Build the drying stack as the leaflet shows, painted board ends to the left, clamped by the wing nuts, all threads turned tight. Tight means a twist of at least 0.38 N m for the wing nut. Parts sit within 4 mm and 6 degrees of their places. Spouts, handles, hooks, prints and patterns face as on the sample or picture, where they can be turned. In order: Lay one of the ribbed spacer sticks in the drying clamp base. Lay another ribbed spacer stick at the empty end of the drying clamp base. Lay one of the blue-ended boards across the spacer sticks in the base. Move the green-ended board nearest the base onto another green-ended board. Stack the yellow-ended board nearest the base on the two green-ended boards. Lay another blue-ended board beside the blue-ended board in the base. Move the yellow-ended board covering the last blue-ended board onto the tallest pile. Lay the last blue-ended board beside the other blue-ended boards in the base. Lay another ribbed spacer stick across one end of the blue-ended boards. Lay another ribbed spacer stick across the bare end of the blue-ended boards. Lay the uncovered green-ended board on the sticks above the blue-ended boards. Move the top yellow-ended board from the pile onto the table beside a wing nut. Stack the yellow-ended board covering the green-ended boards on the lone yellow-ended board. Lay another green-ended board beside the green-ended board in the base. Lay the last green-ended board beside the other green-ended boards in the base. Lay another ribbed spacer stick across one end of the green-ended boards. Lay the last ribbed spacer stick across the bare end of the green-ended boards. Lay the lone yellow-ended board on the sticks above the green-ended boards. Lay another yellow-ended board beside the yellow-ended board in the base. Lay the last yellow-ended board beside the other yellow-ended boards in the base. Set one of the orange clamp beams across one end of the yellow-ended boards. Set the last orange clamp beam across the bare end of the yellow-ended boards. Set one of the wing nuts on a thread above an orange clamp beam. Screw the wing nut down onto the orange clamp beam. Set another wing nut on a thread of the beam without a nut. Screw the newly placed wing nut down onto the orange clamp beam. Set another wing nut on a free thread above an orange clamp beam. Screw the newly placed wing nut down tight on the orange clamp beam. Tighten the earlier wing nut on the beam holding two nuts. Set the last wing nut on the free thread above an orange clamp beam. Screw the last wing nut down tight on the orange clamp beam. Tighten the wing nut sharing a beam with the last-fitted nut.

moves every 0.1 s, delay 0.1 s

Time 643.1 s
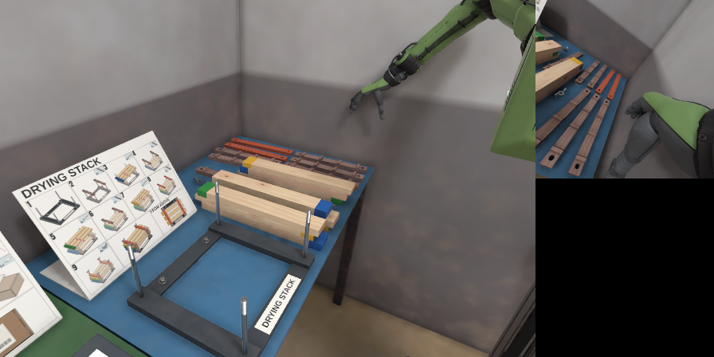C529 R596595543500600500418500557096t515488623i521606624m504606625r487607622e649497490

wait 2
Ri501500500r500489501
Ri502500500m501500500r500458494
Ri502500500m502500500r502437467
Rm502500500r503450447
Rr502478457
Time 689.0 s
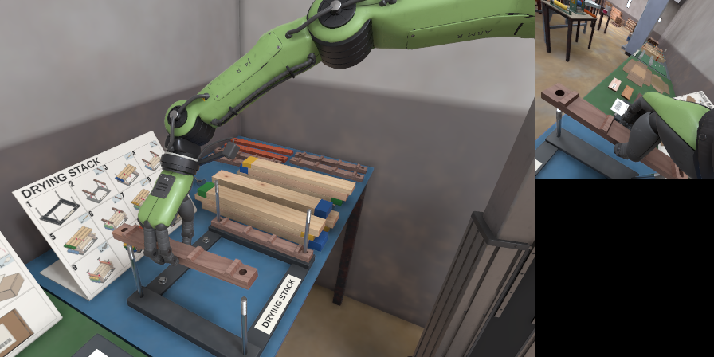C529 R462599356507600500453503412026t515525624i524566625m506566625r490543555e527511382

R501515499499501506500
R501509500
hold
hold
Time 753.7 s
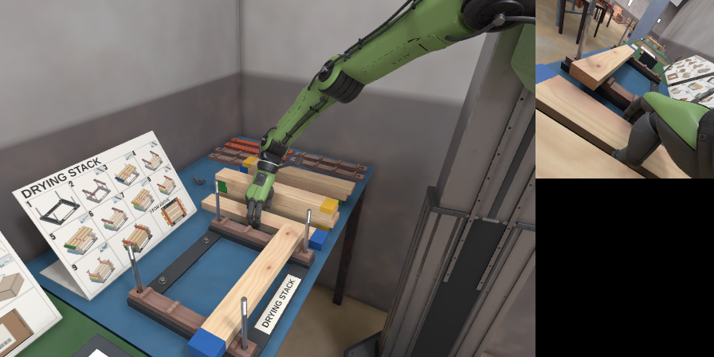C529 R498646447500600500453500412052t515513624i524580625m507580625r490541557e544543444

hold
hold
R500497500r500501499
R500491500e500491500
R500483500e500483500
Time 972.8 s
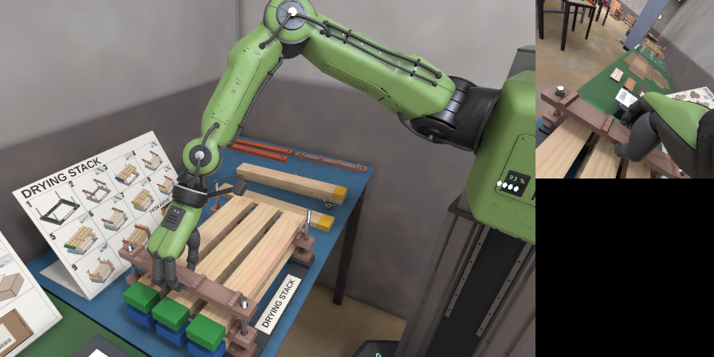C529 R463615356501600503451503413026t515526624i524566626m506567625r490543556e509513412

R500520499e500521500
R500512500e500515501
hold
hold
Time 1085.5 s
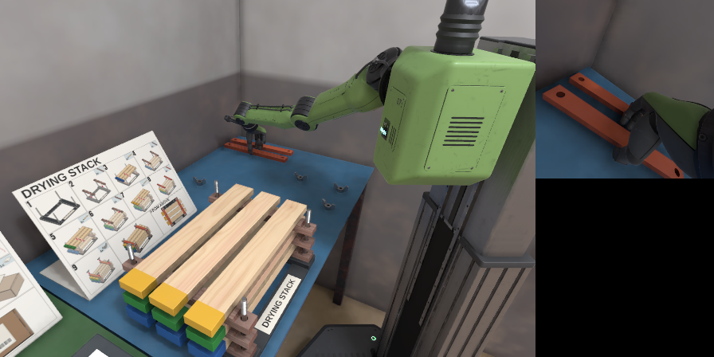C529 R489648571500600500547500588043t515518624i524576626m506576626r490540566e534583502

R500502499
hold
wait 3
R500500500t500505500i500494499m500494499
hold
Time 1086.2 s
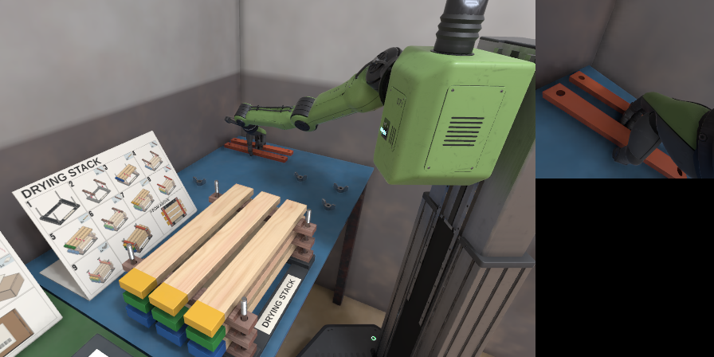C529 R489649571500600500547500588043t515518624i524576626m506576626r490540566e534584502

Ri500494500m500495500
Rt500504500i500496500m500496500
Ri500496500m500496500
Rt500503500i500499500m500499500
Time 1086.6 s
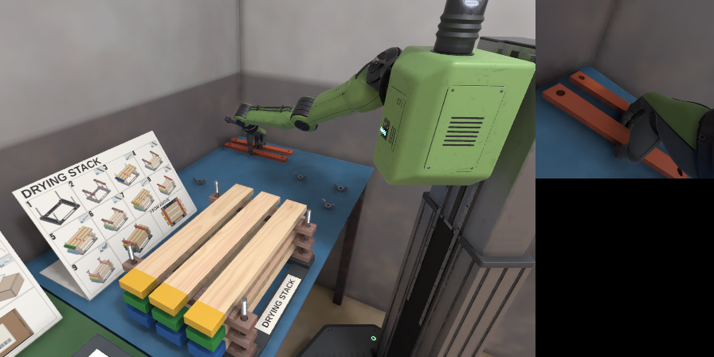C529 R489649571500600500547500588032t515523624i524570625m506570625r490540566e534584502

Ri500499500m500499500
Rt501511497i499495498m500495498r500500498
Rt502519494i499490497m500491496r500500497
Rt502522493i499489497m500489496
Rr500500497
Rr500500497
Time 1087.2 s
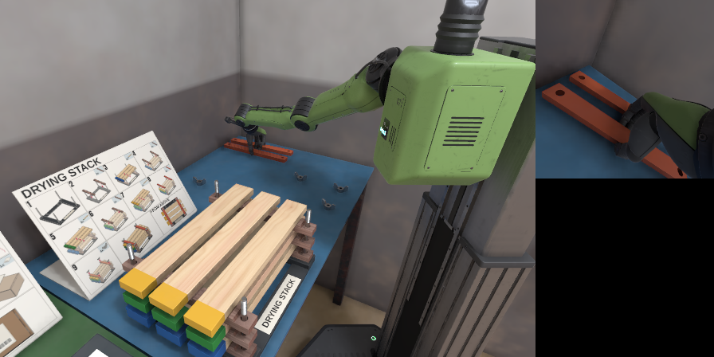C529 R489649571500600500547500588026t515526624i524567625m507568625r490540563e534584502

hold
Rr500500497
hold
R500494500500500499500
R500484500501500498500r500501498
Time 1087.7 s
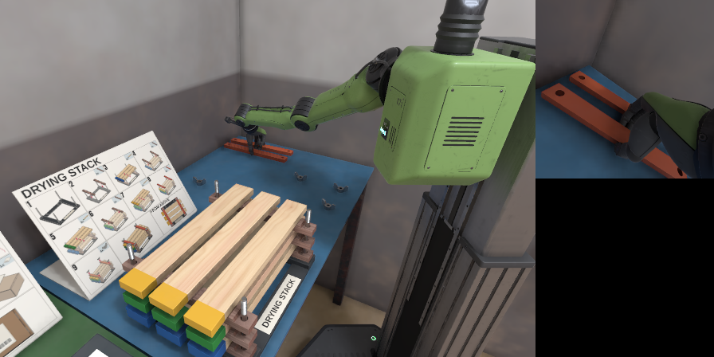C529 R489649571500600500547500588026t515526624i524567625m507567625r490540559e534584502

R499473501502500498500
R500464502502499497500
R503462503503498496500i498489497r500501499
R509467502505496494500
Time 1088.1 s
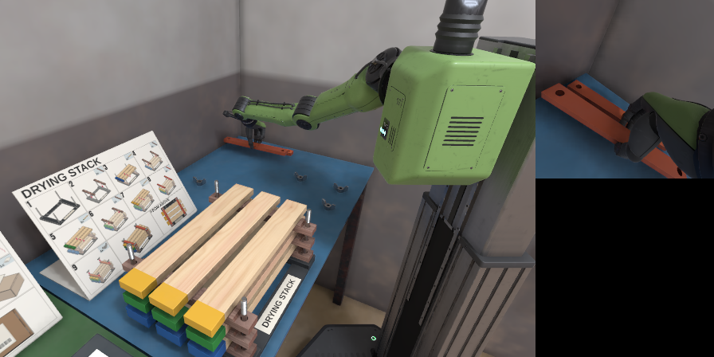C529 R489639572503600502547496588026t516526624i524567625m507568625r490541557e536583504

R514476502508492492500
R517483501510489492500r499501499
R516489500511487493500
R512494499511486495500
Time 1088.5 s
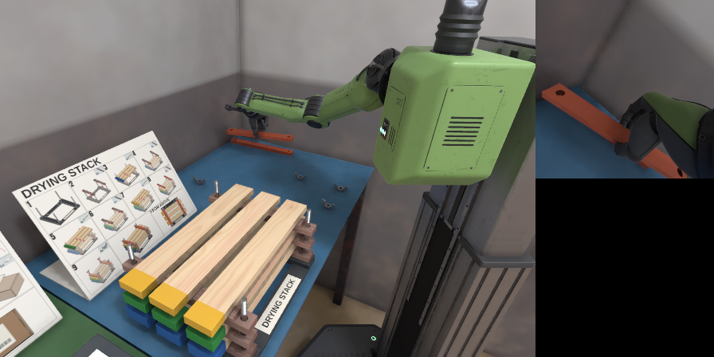C529 R495628573513598514536482592026t516526624i523567625m507567625r490542556e546584508

R506496498510485497500
R501496497509483498500
R497496495509483500500
R494496493507482502500
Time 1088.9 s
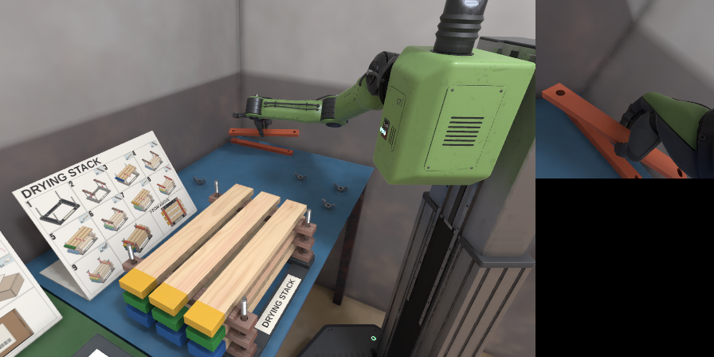C529 R498627573514594533513466593026t516526624i523567625m507567625r489543556e560584512

R489495492506482503500
R486495490504482503500
R483495487503482504500
R481494485502481505500
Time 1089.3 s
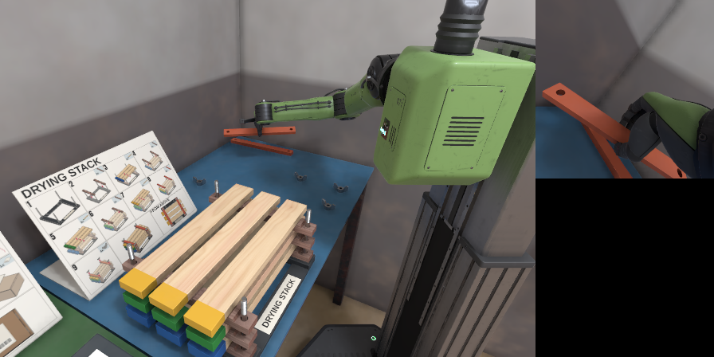C529 R494625570500590544489457590026t516526624i523567625m507567625r489543556e569579516

R480493484501481505500
R479493482500481505500
R478492480499481505500
R478491478498482505500
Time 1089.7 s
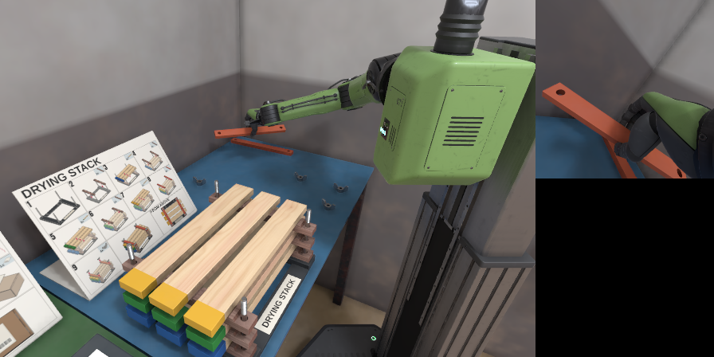C529 R484622564481588543468453582026t516526624i523567625m507567625r489543556e573571520

R477491476497482504500
R477490474497482504500
R478489473496482504500
R478489472495481504500
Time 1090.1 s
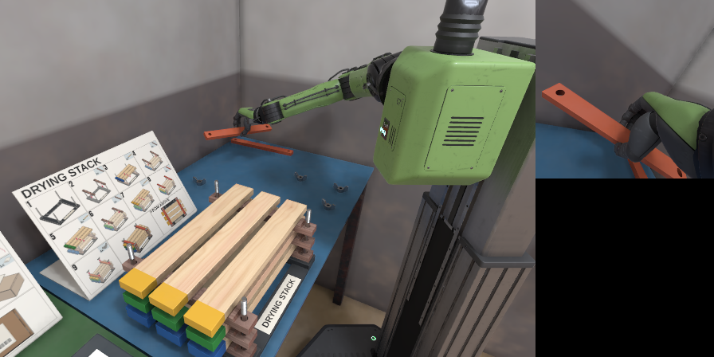C529 R474619554465588533450453573026t515526624i523567625m507567625r489543556e573563523

R480488471495481503500
R481486470495482503500
R482485469495482503500
R484485468494481502500
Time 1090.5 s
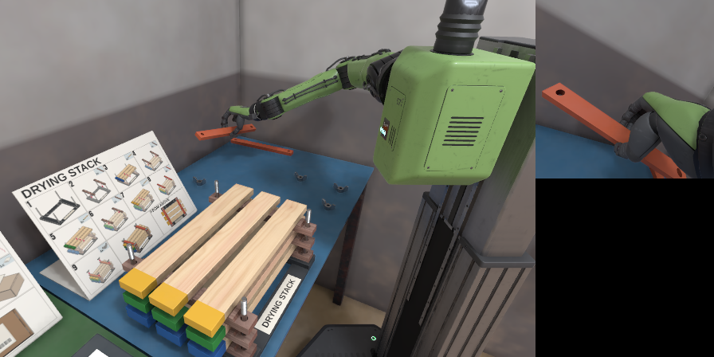C529 R464614541454588515433455560026t515526624i523567625m507567625r489543556e571554525

R485483468494481501500
R487481468494482500500
R488480468494482499500
R490479468494481498500
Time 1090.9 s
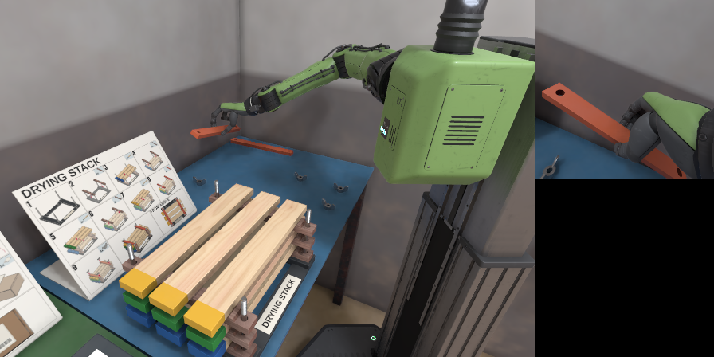C529 R457607527451587494420458543026t515526624i523567625m507567625r489543556e566544525

R491478468494481497500
R493476468495482497500
R495475469496482496500
R496473470496482494500
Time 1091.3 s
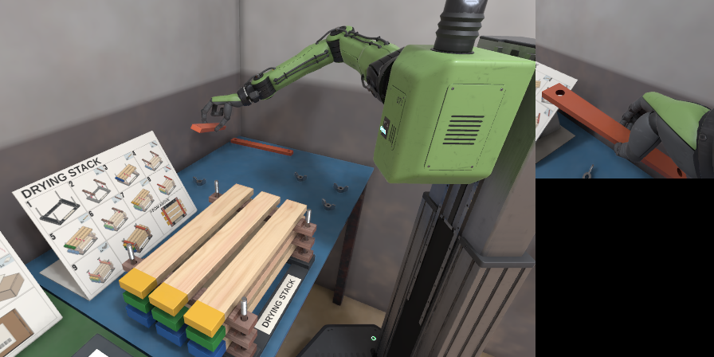C529 R454599514458588476410464525026t515526624i523567625m507567625r489543556e560532524

R498471471497482493500
R499470472499482493500
R500468473500483492500
R501466474501483491500
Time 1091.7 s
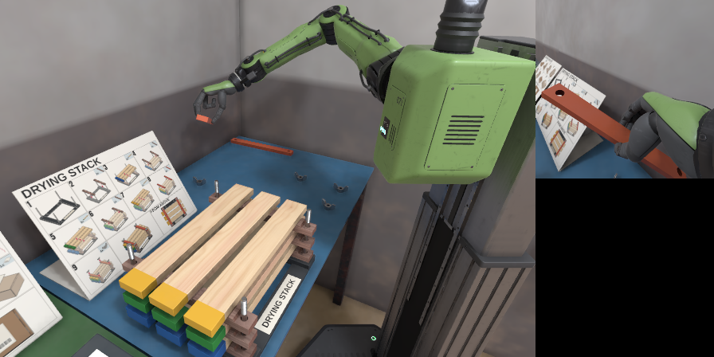C529 R453587499477590462403474498026t515526624i523567625m507567625r489543556e551517520

R502465474503484491500
R502466475506485491500
R502474478507488492500
R502487484507492494500
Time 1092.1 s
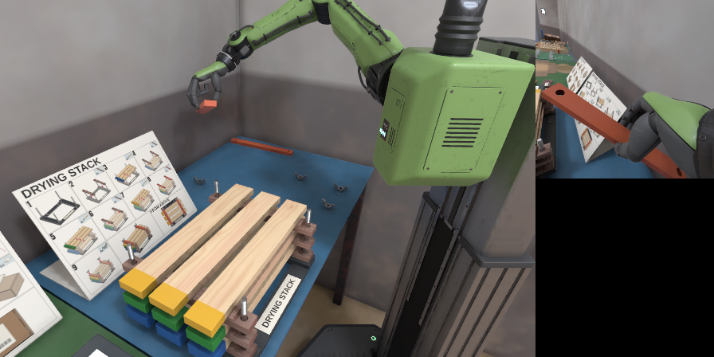C529 R454573488499593463404489474026t515526624i523567625m507567625r489543556e543502510

R501499490505495497500i499490498m499489496e490489489
R501508496503498500500
R501510499
R501503500
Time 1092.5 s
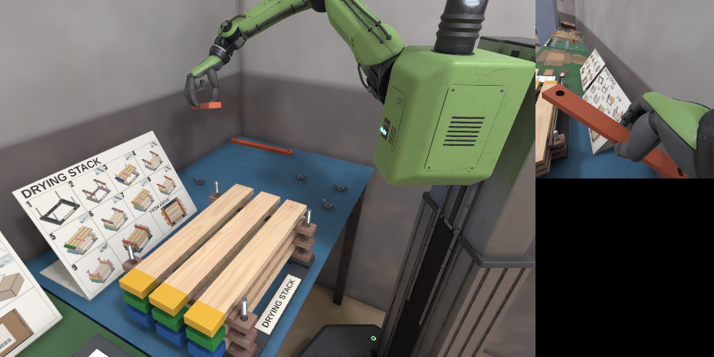C529 R454572483507595471406497465026t515526624i523567625m506567625r489543556e538496505

hold
hold
hold
B499500503
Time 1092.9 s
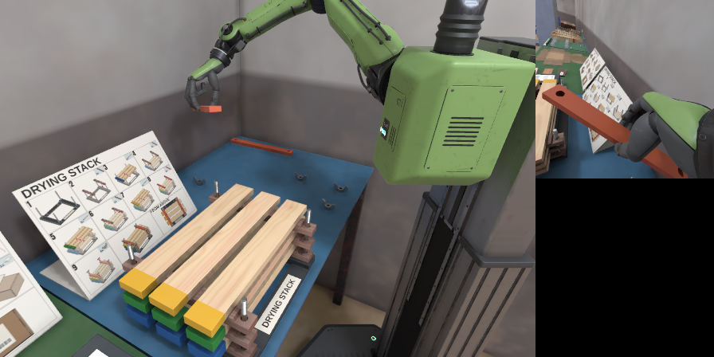C529 R455573483507595471406496465026t515526624i523567625m506567625r489543556e538497505

B498500510
B496500520
R500498498 B494500531
B492500541
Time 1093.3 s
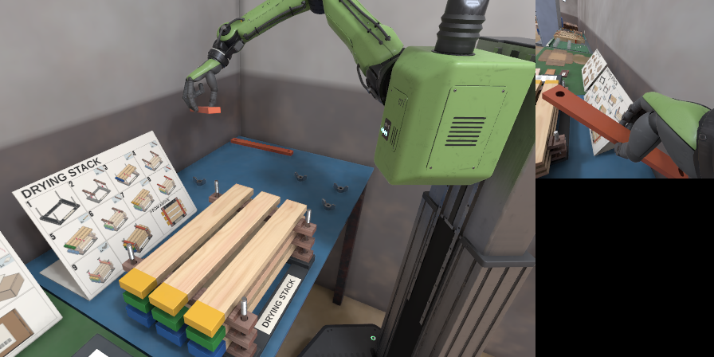C529 R453573480508595471407496463026t515526624i523567625m506567625r489543556e536497503

B490500550
B488499558
R501498499 B487499566
B486499571
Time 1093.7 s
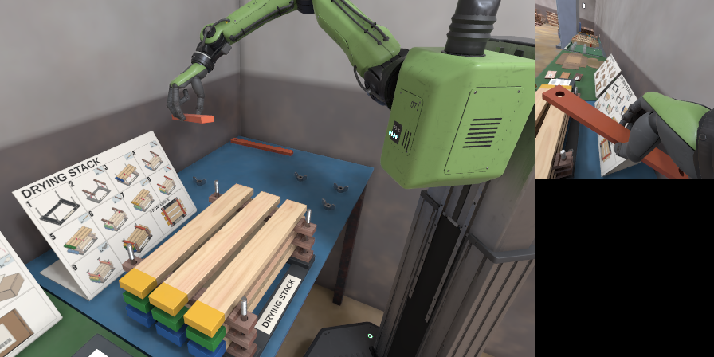C529 R447573459512595472414496450026t515526624i523567625m506567625r489543556e526497495

B485499575
B484499578
R501498499 B484499580
B484499581
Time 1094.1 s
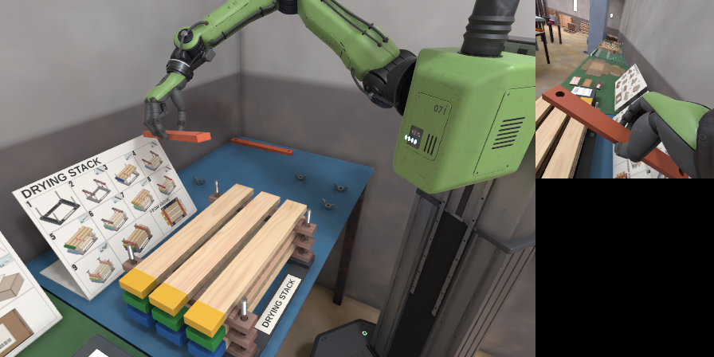C529 R444573426518595476427496432026t515526624i523567625m506567625r489543556e513497478

B484499580
B484499578
B485499574
B487499569
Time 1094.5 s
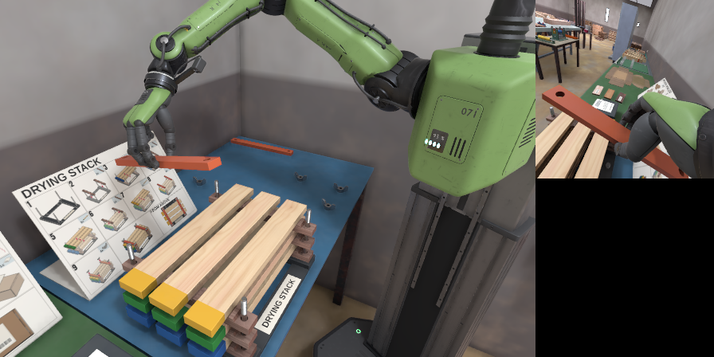C529 R449573391523595481445496417026t515526624i523567625m506567625r489543556e503496458

B488499562
B489499554
R500499501 B491499544
B493499535
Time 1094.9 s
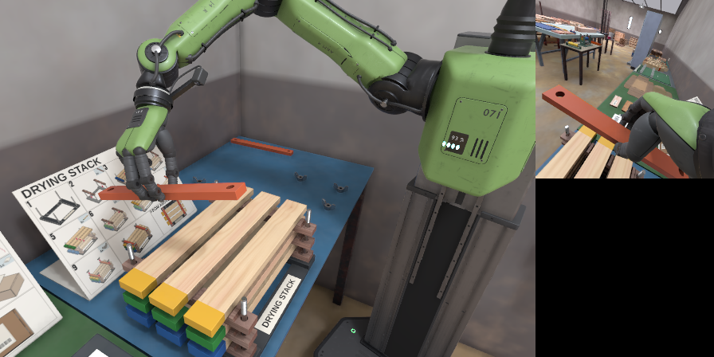C529 R458573364526595485462496408026t515526624i523567625m506567625r489543556e499496440

R499499501 B495499525
B497499515
R499499501
hold
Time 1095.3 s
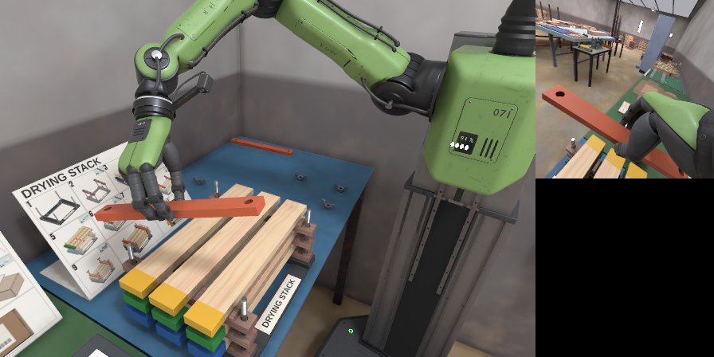C529 R463573353527595488470496405026t515526624i523567625m506567625r489543556e498497432

hold
hold
hold
B500500500
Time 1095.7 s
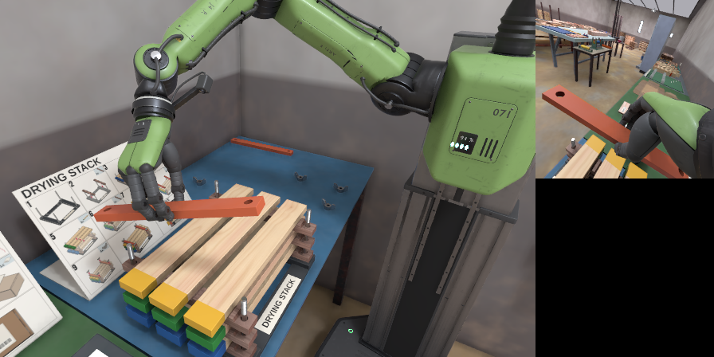C529 R463573354527595487470496405026t515526624i523567625m506567625r489543556e498497433

R501496500
R500491500e500492500
R500487500e500487500
R501489500e500490500
hold
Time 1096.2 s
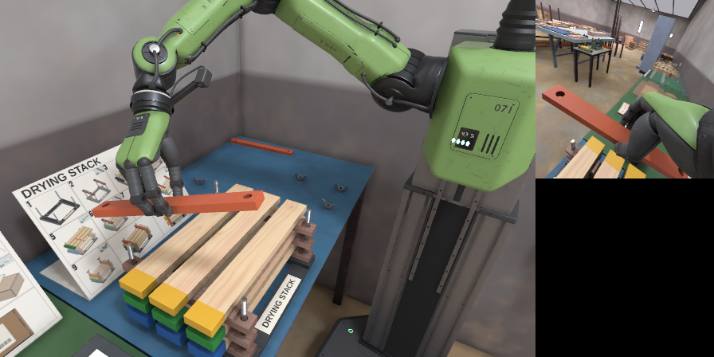C529 R463571354527595487469496405026t515526624i523567625m506567625r489543556e498494433

hold
hold
Rt501520494
hold
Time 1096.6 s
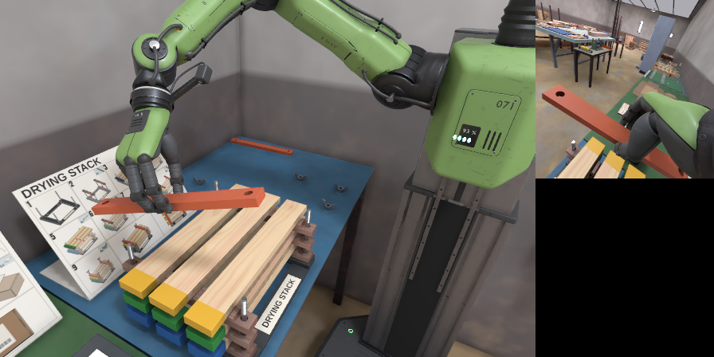C529 R463569354527595487470496405026t515526624i523567625m506567625r489543556e498493433

R500502500498501502500
R498509500495502505500
R497516501493503508500
R497521501491505511500
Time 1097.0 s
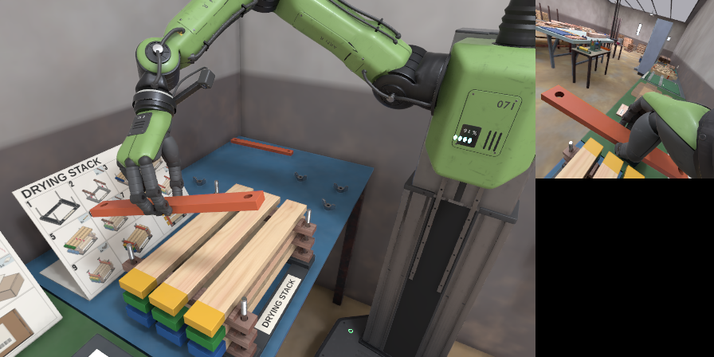C529 R463571353524596484468492405026t515526624i523567625m506567625r489543556e497495435

R498523502492507512500
R499524503494508512500
R501527504497509512500
R502534507502510510500
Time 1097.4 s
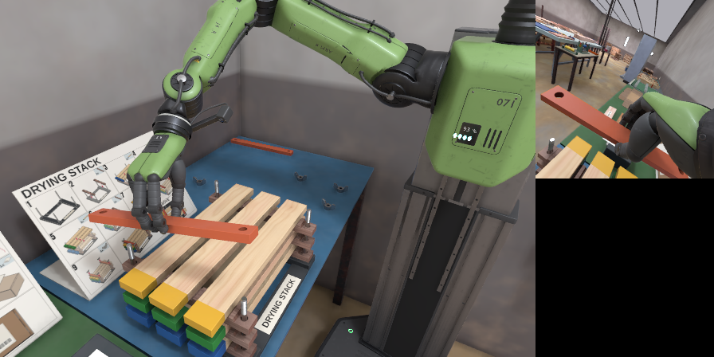C529 R461580354508596473463478410026t514526624i523567625m506567625r489543556e495503444

R502537508508509506500
R503536504514505500500
R504531499515502496500
R503523495512501495500
